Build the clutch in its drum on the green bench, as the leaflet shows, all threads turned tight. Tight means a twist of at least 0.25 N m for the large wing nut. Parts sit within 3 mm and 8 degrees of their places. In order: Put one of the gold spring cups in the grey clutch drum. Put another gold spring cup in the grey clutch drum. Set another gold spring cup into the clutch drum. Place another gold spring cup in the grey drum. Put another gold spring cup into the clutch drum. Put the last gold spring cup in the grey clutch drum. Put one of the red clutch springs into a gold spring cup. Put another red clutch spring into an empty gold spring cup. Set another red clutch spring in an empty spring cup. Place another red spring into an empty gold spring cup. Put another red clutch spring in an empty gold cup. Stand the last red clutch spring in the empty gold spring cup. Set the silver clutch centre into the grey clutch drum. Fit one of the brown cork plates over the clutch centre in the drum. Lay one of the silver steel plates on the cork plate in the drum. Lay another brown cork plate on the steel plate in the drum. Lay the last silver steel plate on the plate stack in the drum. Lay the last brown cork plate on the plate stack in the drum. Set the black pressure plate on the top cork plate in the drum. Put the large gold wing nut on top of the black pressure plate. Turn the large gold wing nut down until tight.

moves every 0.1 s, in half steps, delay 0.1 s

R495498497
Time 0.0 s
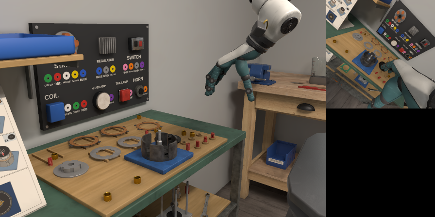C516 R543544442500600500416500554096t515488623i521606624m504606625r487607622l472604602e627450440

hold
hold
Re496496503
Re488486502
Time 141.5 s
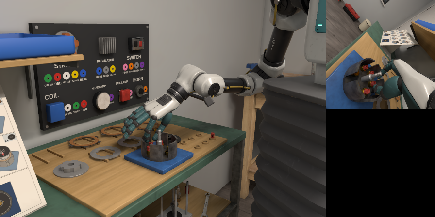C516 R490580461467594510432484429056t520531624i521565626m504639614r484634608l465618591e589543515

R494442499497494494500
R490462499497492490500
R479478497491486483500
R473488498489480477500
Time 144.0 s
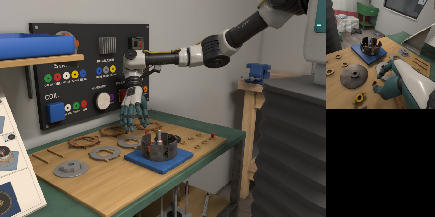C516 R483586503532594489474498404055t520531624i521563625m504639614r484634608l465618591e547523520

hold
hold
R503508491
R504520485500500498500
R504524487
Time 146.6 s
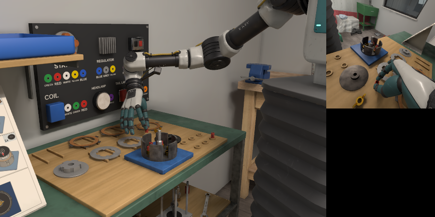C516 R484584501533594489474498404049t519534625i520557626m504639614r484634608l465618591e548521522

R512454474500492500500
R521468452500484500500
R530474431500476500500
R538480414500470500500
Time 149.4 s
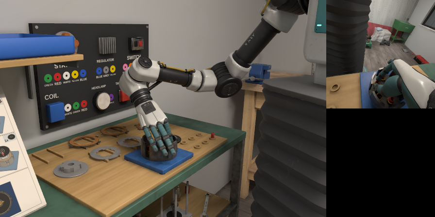C516 R503586458535593504528493404049t519534625i520557626m504639614r484634608l465618591e553545499

hold
Rt500494500i500504500
Rt501493499
Rt502493499i499504500
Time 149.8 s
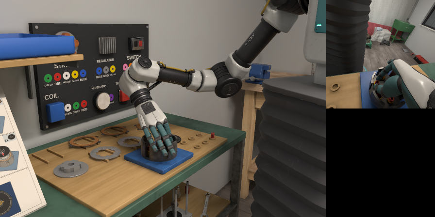C516 R503586458535593504528494404054t519530625i520560626m504639614r484634608l465618591e552545499

Rt501496500i500504500
Rt500501501
Rt499505501i501501500
Rt499504500
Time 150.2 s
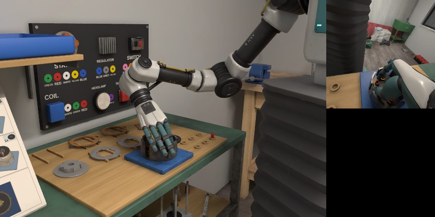C516 R503586458535593504528494404057t520529625i520563626m504639614r484634608l465618591e552545499

Rt500502500
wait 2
R502480498
R502460498
R502440498
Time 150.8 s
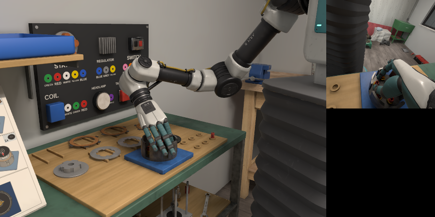C516 R503584458535593504528494404055t519531625i521563626m504639614r484634608l465618591e552544501

R502432498
R502440498
R502456498i500501500
R502476498
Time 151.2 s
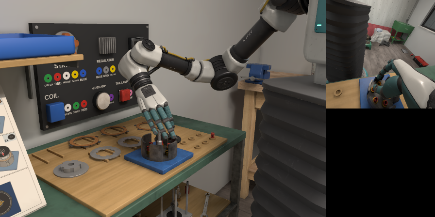C516 R503572458535594504528494404055t519531625i521563626m504639614r484634608l465618591e550539506

R502490498
hold
hold
B501503495
B502513482
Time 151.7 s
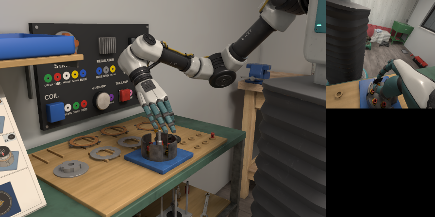C516 R503570458535593504527494404055t519531625i521564626m504639614r484634608l465618591e550538507

B504527465
R504494489500500500500 B507538450
B508543443
B508543442
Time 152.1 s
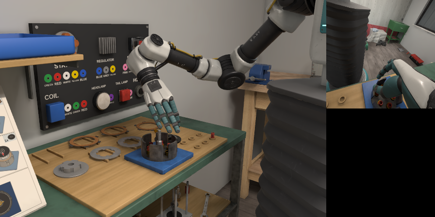C516 R511570458536593499516493401055t519531625i521564626m504639614r484634608l465618591e565539498

B507539448
B505529460
B503516478
hold
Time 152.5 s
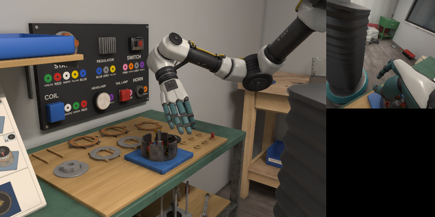C516 R520569454535593494502494400055t519531625i521564626m504639614r484634608l465618591e577538490

hold
hold
hold
hold
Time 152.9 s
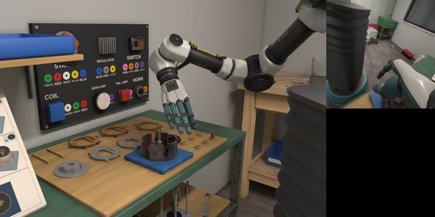C516 R520570457535593494501493400055t519531625i521564626m504639614r484634608l465618591e577538491

hold
hold
hold
hold
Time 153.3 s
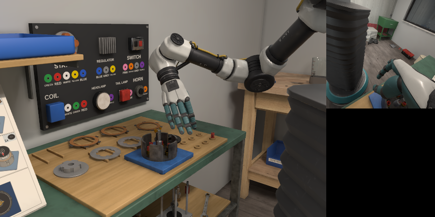C516 R520570455535593494501493400055t519531625i521564626m504639614r484634608l465618591e577538490

R511504519
R522512537
R533518558502502500500
R541524573
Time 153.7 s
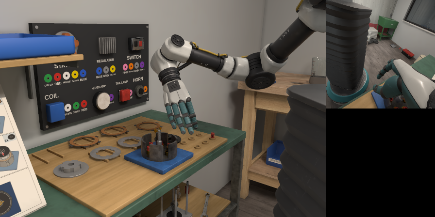C516 R522572461535593494501493400055t519531625i521564626m504639614r484634608l465618591e582533497

R544526580504502501500
R544528580
R542528581
R542526581502502500500
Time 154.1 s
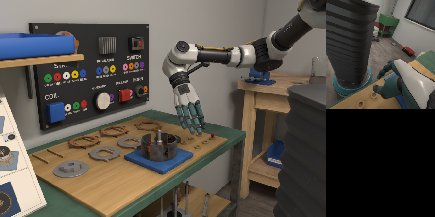C516 R532578479535594496500495400055t519531625i521564626m504639614r484634608l465618591e590519509

R542526579504502499500
R539524575
R533520562502500502500
R525512543
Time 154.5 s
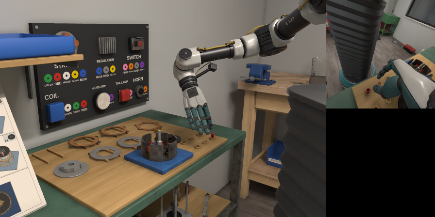C516 R540584496535594496499497400055t519531625i521564626m504639614r484634608l465618591e593510514

R513504520502500500500
hold
R500498498
hold
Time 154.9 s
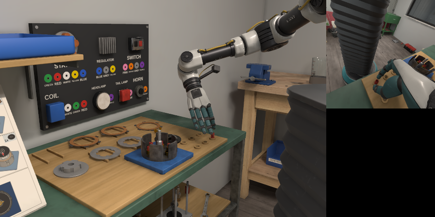C516 R542586500534594497499497400055t519531625i521564626m504639614r484634608l465618591e593509515

hold
R500506488
R501518482
R500524484502500500500
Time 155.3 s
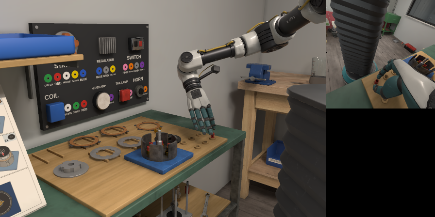C516 R542588499534594497499497400055t519531625i521564626m504639614r484634608l465618591e594512513

R499524492
R501514496
hold
hold
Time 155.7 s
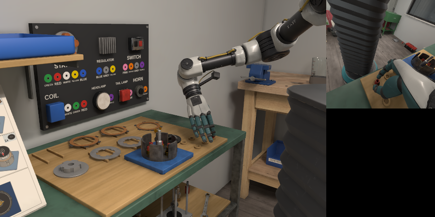C516 R542592498535594498499498400055t519531625i521564626m504639614r484634608l465618591e594517511

hold
Rt500504500i501496500
hold
Ri500496500
Ri500496500
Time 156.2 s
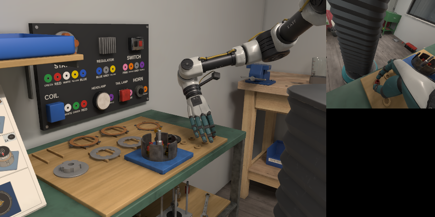C516 R542592498535594498499498400051t520534625i522561626m504639614r484634608l465618591e594517511

Ri500496500
Ri500496500
Rt500502499i499494499
Rt500502498i499494498
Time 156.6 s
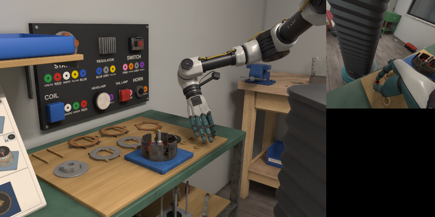C516 R542592498535594498499498400050t519534625i522558627m504639614r484634608l465618591e594517511

Rt500503498
Rt500505498
Rt501507498
Rt501508499
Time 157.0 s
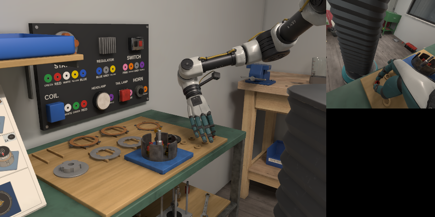C516 R542592498535594498499498400049t519534624i521557626m504639614r484634608l465618591e594517511

R500494498
R500482498
R499470496500502500500
R495468493500504500500
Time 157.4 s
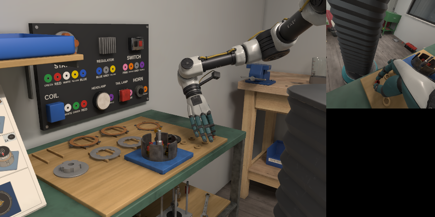C516 R542590498534594498499498400048t519535625i521558627m504639614r484634608l465618591e594513513

R487472484500506500500
R470470464498516502500
R451466445498526502500
R441462432500532500500
